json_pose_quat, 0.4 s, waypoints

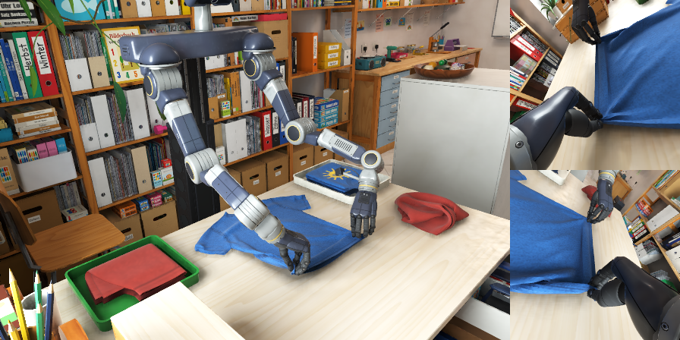R 622 -172 51, 0 2 -100, 40 92 2, 0, tips 16 40 125, 22 53 126, 4 53 126, -13 47 122, -28 49 109. L 630 121 28, 0 -4 -100, -39 92 -3, 0, tips 15 -38 126, 22 -51 126, 5 -52 126, -13 -47 122, -28 -49 109. Base. Camera 1236 -836 717, -69 61 -38, 68 74 -5
{"right": {"position": [0.622, -0.172, 0.051], "rotation": [0.002, -0.202, -0.979, -0.009], "gripper": 0.000, "thumb": [0.016, 0.040, 0.125], "index": [0.022, 0.053, 0.126], "middle": [0.004, 0.053, 0.126], "ring": [-0.013, 0.047, 0.122], "little": [-0.028, 0.049, 0.109]}, "left": {"position": [0.630, 0.121, 0.028], "rotation": [0.005, 0.196, -0.980, 0.018], "gripper": 0.000, "thumb": [0.015, -0.038, 0.126], "index": [0.022, -0.051, 0.126], "middle": [0.005, -0.052, 0.126], "ring": [-0.013, -0.047, 0.122], "little": [-0.028, -0.049, 0.109]}, "base": [0.000, 0.000, 0.000]}

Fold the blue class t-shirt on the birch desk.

{"right": {"position": [0.623, -0.152, 0.066], "rotation": [0.004, -0.185, -0.983, 0.004], "thumb": [0.019, 0.074, 0.107], "index": [0.019, 0.033, 0.117], "middle": [0.005, 0.043, 0.120], "little": [-0.028, 0.050, 0.109]}, "left": {"position": [0.630, 0.119, 0.027], "thumb": [0.019, -0.074, 0.108], "index": [0.019, -0.029, 0.116], "middle": [0.005, -0.042, 0.121]}}
